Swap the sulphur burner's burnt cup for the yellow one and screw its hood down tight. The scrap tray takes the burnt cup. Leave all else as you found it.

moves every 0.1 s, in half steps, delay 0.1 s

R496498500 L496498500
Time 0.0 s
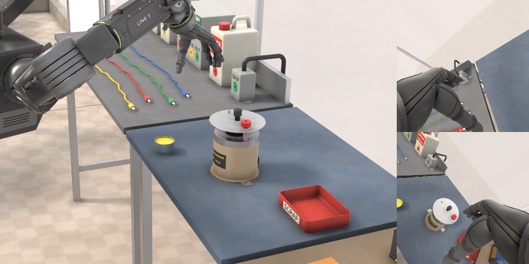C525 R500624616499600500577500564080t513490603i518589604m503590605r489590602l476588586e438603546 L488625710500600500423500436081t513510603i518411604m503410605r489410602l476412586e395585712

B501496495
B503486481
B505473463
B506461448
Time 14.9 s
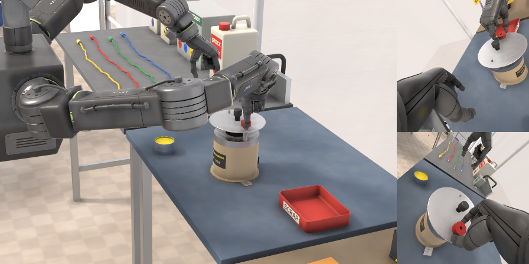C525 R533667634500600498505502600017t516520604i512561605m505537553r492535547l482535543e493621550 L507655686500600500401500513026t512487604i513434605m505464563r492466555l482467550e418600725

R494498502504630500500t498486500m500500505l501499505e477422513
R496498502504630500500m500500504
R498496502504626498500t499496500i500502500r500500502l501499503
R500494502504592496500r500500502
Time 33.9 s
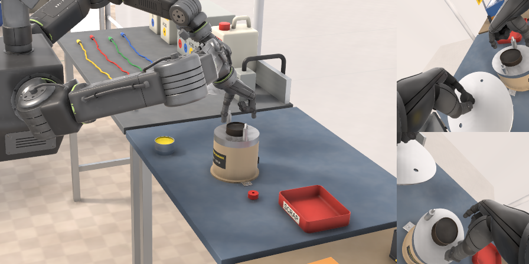C525 R528668645500600500592500538050t513497604i513581605m506537562r492534555l482533550e493613561 L515655692500600500401500513008t513475604i513447605m506462553r491464547l482465543e423604725

R495540508 L472502584e459522539
R498538500 L478500563500500500500e472518528
R496526498 L488500537e485512515
R498516498 L493498518e496506506
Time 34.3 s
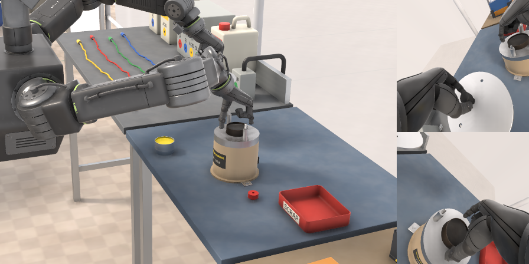C525 R528674647500600500592500538050t513497604i513581605m506537562r492534555l482533550e494616563 L511655703500600500401500513008t513475604i513447605m506462553r491464547l482465543e417607731

hold
R498500498
hold
hold
hold
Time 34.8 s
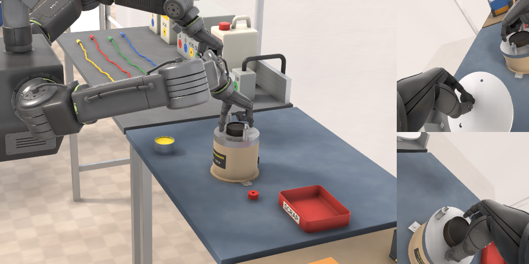C525 R528675647500600500592500538050t513497604i513581605m506537562r492534555l482533550e494616563 L511655704500600500401500513008t513475604i513447605m506462553r491464547l482465543e416607731

hold
R500498498 L498498496
hold
hold
R498498498
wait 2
R498500498t500506500i500494500
R498504498t500512500i500489500
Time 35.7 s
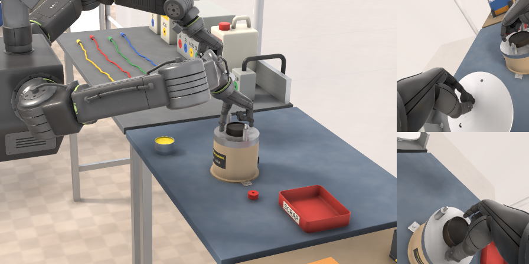C525 R528675646500600500592500538050t513497604i513581605m506537562r492534555l482533550e494616563 L511655704500600500401500513008t513475604i513447605m506462553r491464547l482465543e416607731

Rt500512500i500488500
Rt500504500i500497500
Rt500507500i501493500m500500498r500500499l500500499
Rt500512500i501489500m500500497r500500497l501500498
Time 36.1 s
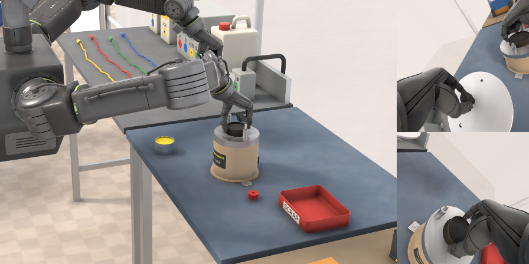C525 R528676646500600500592500538036t513506604i512572605m506537562r492534555l482533550e494616563 L511655704500600500401500513008t513475604i513447605m506462553r491464547l482465543e416607731

hold
R498496498t501513499i501488499m500500497l501500498
R498478498500502500500m500500497r500500498l500500498
R498456498r499500498
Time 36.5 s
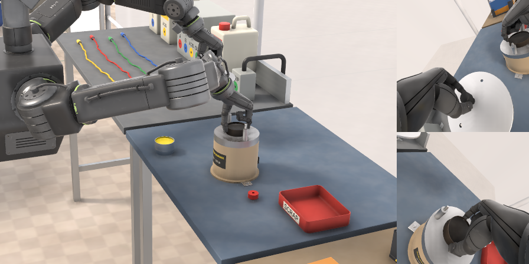C525 R528676646500600500592500538034t512508605i513571606m506537559r492534552l483533548e494616563 L511655704500600500401500513008t513475604i513447605m506462553r491464547l482465543e416607731

R498422500500506500500i500488499m500500497r499500498l500500498e488462503
R500398494500506500500e484452501
R516388477500510500500m500500498r500500498l500501498
R533398454500510500500m500500498r500501498
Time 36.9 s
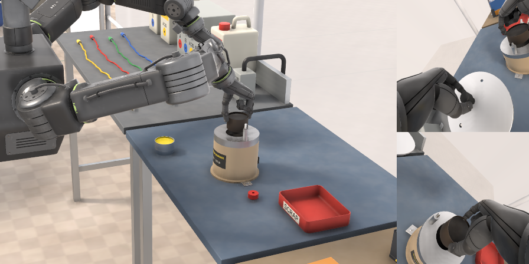C525 R529664646500600500593500536034t513508605i512571605m506537555r491534550l482533546e492610562 L511655704500600500401500513008t513475604i513447605m506462553r491464547l482465543e416607731

R557436426500512500500
R572476407500510500500m500501498r500501498l500501498
R583506393498510500500e494524441
R587522389498510500500e494526445
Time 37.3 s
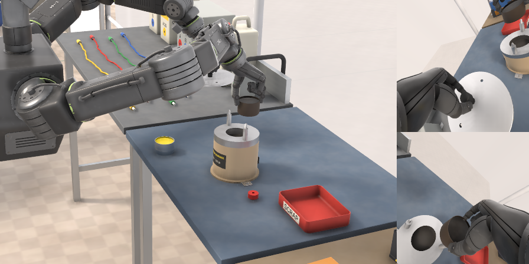C525 R538654635500600500595500530034t513508605i512571605m506538553r492535548l482535544e490610554 L511655704500600500401500513008t513475604i513447605m506462553r491464547l482465543e416607731

R585526389500510498500
R585528391500510498500
R585528389500508498500r500501499
R585530389498508498500
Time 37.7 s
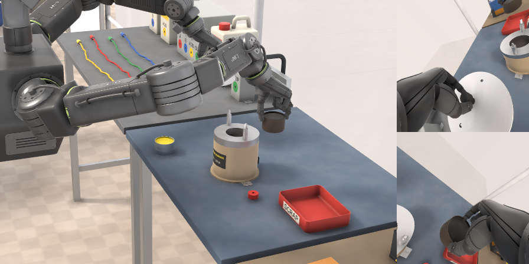C525 R552658617500600500597500525034t513508605i512571605m506538553r492535547l482535543e489615545 L511655704500600500401500513008t513475604i513447605m506462553r491464547l482465543e416607731

R583536391498510500500e499530478
R581546397500510498500e505530488
R570568410500512498500
R555592427500512498500
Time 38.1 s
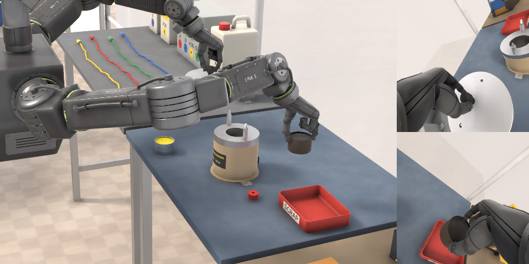C525 R565664603499600500598501521034t513508605i512571605m506538553r492536547l482535543e489619542 L511655704500600500401500513008t513475604i513447605m506462553r491464547l482465543e416607731

R535608452498510498500
R518612473498508500500
R505596490500506500500
R498574498
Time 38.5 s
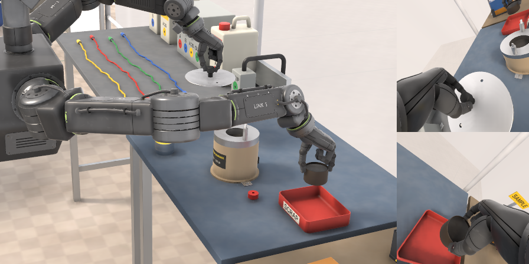C525 R573682593500600500599500515034t513508605i512571605m506538553r492536547l482535543e491628542 L511655704500600500401500513008t513475604i513447605m506462553r491464547l482465543e416607731

R496544500500504498500
hold
hold
hold
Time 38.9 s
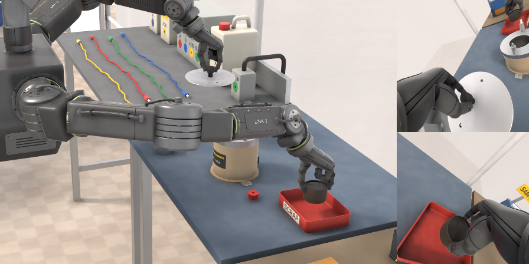C525 R573690592500600500599500513034t513508604i512571605m506538553r492536547l482535543e491630542 L511655704500600500401500513008t513475604i513447605m506462553r491464547l482465543e416607731

hold
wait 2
Rt499511499
R496496502
Re503494508
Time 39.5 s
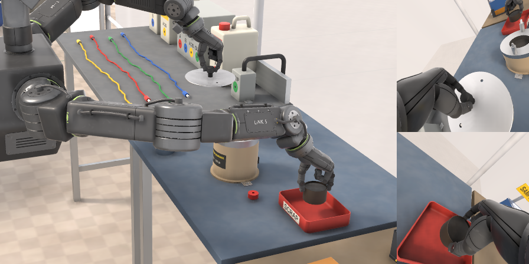C525 R573690593500600500599500513034t512508604i512571605m506538553r492536547l482535543e491630542 L511655704500600500401500513008t513475604i513447605m506462553r491464547l482465543e416607731

hold
hold
hold
R498498500
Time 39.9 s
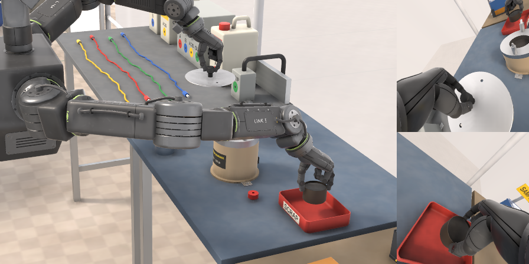C525 R573690593500600500599500513034t512508604i512571605m506538553r492536547l482535543e491629543 L511655704500600500401500513008t513475604i513447605m506462553r491464547l482465543e416607731

R496500500 Lt503484495
R490512501
R482526505t501512499
R482538505
R488544503
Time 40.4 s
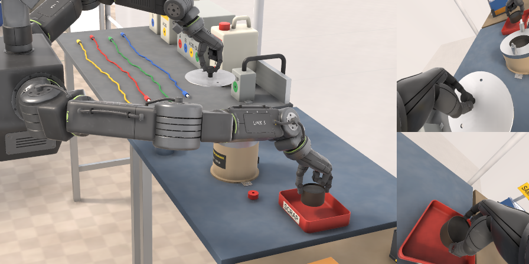C525 R571693593500600500599500513034t512508604i512571605m506538553r492536547l482535543e491631542 L511655704500600500401500513008t514475604i513447605m506462553r491464547l482465543e416607731

R494540502
R496534500
Lt501485495
hold
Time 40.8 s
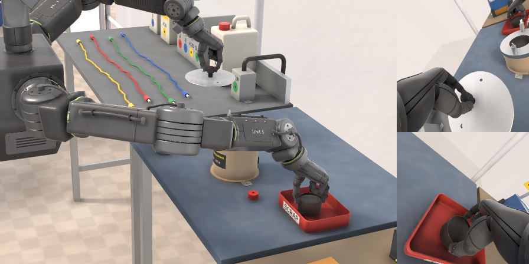C525 R571699593500600500599500513034t512508604i512571605m506538553r492536547l482535543e492633543 L511655704500600500401500513008t514475604i513447605m506462553r491464547l482465543e416607731

hold
hold
Rt501509500i501491500
R498494500t500503500i500497500
R498476500t500499500i500501500
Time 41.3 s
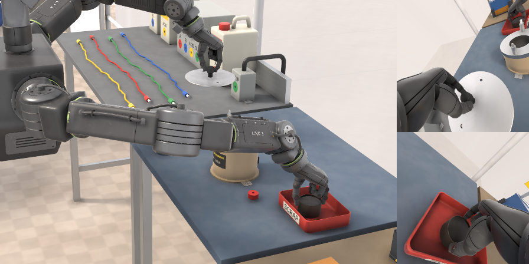C525 R571700593500600500599500513034t512508604i512571605m506538553r492536547l482535543e492633543 L511655704500600500401500513008t514475604i513447605m506462553r491464547l482465543e416607731

R492458501t500499500i500501500
R468446506500496500500t500498500i500502500
R437446512500492500500t500497500i500503500e480468465 Lt500485495
R405458518500490500500t500492500i500508500m500499504r500500503l500499501
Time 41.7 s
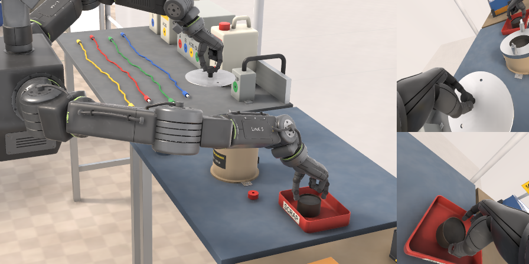C525 R569694594500600500599500514037t512506604i512573605m506538553r492536547l482535543e490630539 L511655704500600500401500513008t514475604i513447605m506462553r491464547l482465543e416607731

R380472522500488500500t500487500i500512500m500500505r500497504l501498505
R366482523500486502500t501487499i501512499m500500505r500498506l500499503
R360488525500486502500t501492499m500500505r500499503l501498503
R358488525500486502500m500499504r500500502l501499502
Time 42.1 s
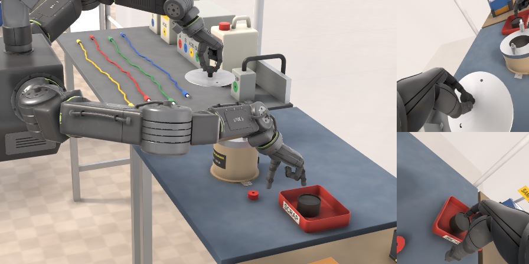C525 R551689597501600500598499520056t512493604i512586605m506538558r492533551l482533546e484628530 L511655704500600500401500513008t513475604i513447605m506462553r491464547l482465543e416607731

R358490525500486502500m500499504r500500502l501499502e469498458
R358490525500484502500e472494466
R358490527500484502500r500500502l500500501
R358490529500484502500r500500502l500500501
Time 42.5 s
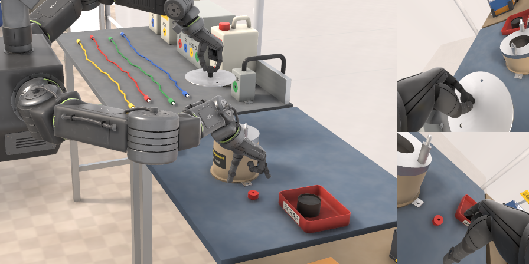C525 R529688601501600500596499528058t513491604i513588604m506537562r492534554l482532548e479628523 L511655704500600500401500513008t513475604i513447605m506462553r491464547l482465543e417607731

R360490533500486502500l500500501
R365492545500484502500
R372496560500484502500l500500501
R385498579500482502500e551476574
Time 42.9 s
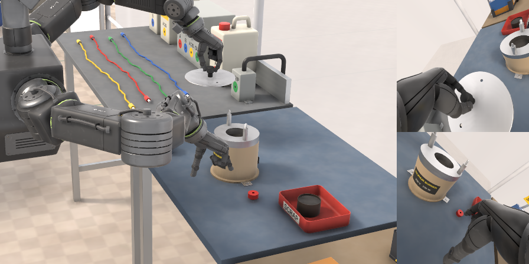C525 R507686606501600500593499536058t513491604i513588604m506537562r492533555l482532549e480627524 L511655704500600500401500513008t513475604i513447605m506462553r491464547l482465543e417607731

R399502598502482502500l500501501e565462606
R420504613502482502500e567446639
R438508624500484502500e562438658
R453508629500484502500e545448669
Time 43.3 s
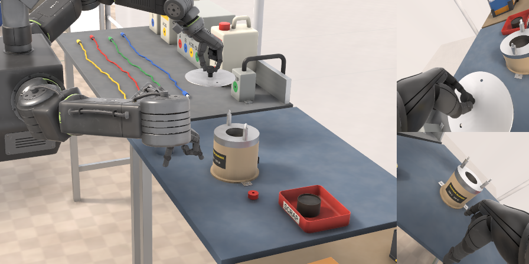C525 R492687622501600500590499545058t513491604i513588604m506537562r492534555l482533550e490620544 L511655704500600500401500513008t513475604i513447605m506462553r491464547l482465543e417607731

R459510634500486502500e531454668
R465510634502486500500e515462663
R467510636502486500500e506478655
R469508636502484500500e499498640
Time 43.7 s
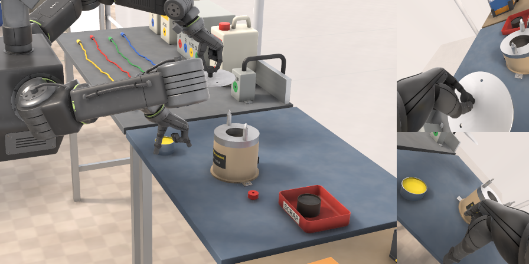C525 R486688643500600499586500551058t513491604i513588604m506537562r492534555l482533550e494613571 L511655704500600500401500513008t513475604i513447605m506462553r491464547l482465543e417607731

R469510634502484500500e491510632
R472510628502486500500
R472512616502488500500
R480520587502490500500e491538576
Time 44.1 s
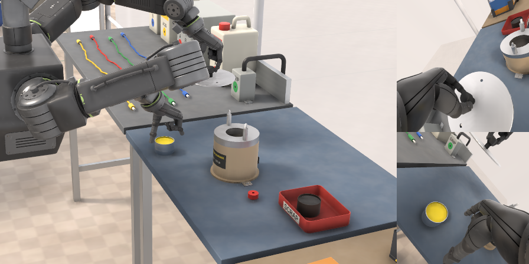C525 R481690665500600499581501558058t513491604i513588604m506537562r492534555l482533550e492615591 L511655704500600500401500513008t513475604i513447605m506462553r491464547l482465543e416607731

R486528555e497542550
R494524526
hold
hold
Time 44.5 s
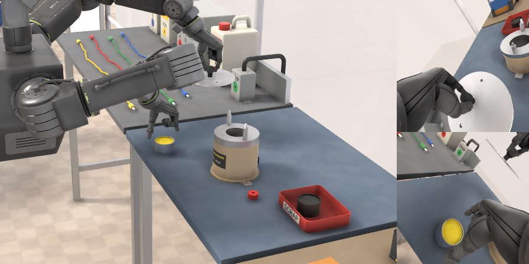C525 R479694674500600499579501561058t513491604i513588604m506537562r492534555l482533550e491619597 L511655704500600500401500513008t513475604i513447605m506462553r491464547l482465543e416607731

hold
hold
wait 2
R500500494
hold
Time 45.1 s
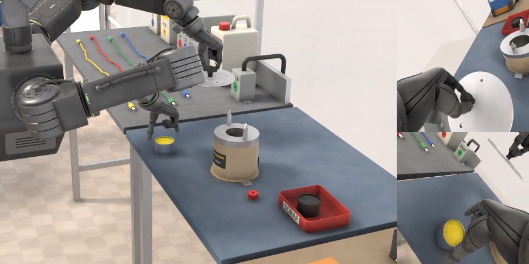C525 R479695674500600500579500561058t513491604i513588604m506537562r492534555l482533550e492620597 L511655704500600500401500513008t513475604i513447605m506462553r491464547l482465543e416607731

hold
hold
hold
R500516500t500508501i500495501
R500534500t500514501i500489501
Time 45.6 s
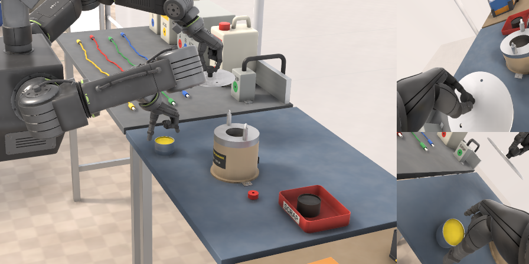C525 R479695674500600500579500561058t513491604i513588604m506537562r492534555l482533550e492620597 L511655704500600500401500513008t513475604i513447605m506462553r491464547l482465543e416607731

R500538500t500514501i500488501
R500528500t500510500i500488500
R498514498t500500499i500499500
R498506498t500504500i500494500m500500499r500500499l500500499
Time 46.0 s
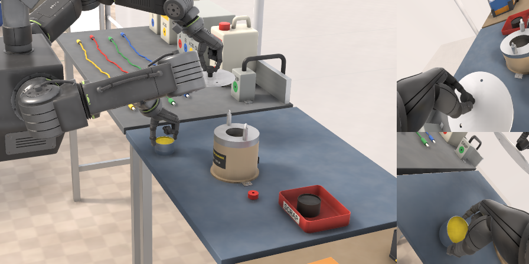C525 R479700674500600500579500561036t513506605i513574606m506537562r492534555l482533550e492624598 L511655704500600500401500513008t513475604i513447605m506462553r491464547l482465543e416607731

Rt500510500i500489500m500500497r500500498l500500498
Rt500513499i500486499r500500497l501500498
Rm500500497l501500498
R498496498t501512499m500500497r500500498l501500498
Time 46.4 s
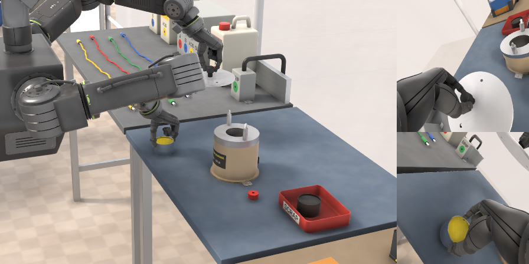C525 R479701674500600500579500561033t513508605i512571605m506537559r492534553l482533548e492624598 L511655704500600500401500513008t513475604i513447605m506462553r491464547l482465543e416607731

R498480498i501489499r500500498
R498456498500502500500m500500497r500500498l500500498
R498424498500506500500t500512499r500500498l500500498e493452489
R500398498500508500500e489436483
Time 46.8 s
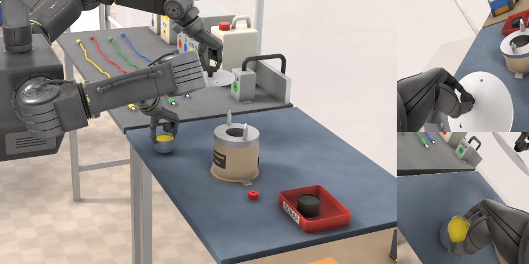C525 R479695674500600500580500560033t513507605i512571605m506537556r492533551l482533546e492621597 L511655704500600500401500513008t513475604i513447605m506462553r491464547l482465543e416607731

R502376494500508500500m500500498r500500498l500500498e488428473
R509368491500508500500e478412468
R525370480500510500500e475408456
R546378469500510500500m500501498r500501499l500501499e472406444
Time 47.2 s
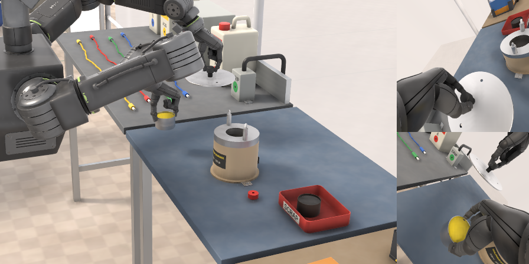C525 R481676673500600500583500556033t513508605i513571605m506537554r492533549l482533544e489608593 L511655704500600500401500513008t513475604i513447605m506462553r491464547l482465543e416607731

R571398455500510500500e477424430
R590418444500510500500e489452421
R604438435500510500500e500480416
R613450431500510500500r499501499l500501499e507498418
